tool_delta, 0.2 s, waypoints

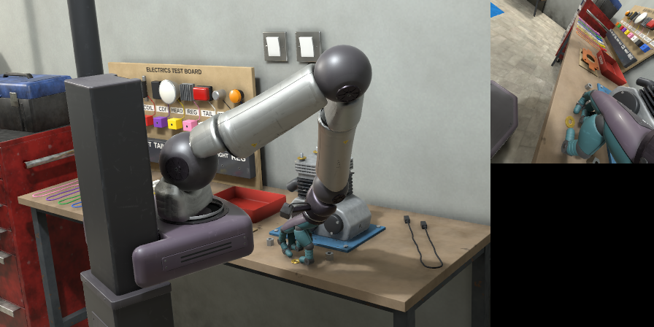R 73 653 1501, 0 100 0, -57 0 82, 18, tips 16 24 105, 17 70 107, 6 44 70, -9 40 62, -21 39 56. Base. Camera 1451, -2 26 97, 100 7 0

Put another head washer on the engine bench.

R500500420500500500502t501498501i500501501m500500505r499500504l500500504 B500501500
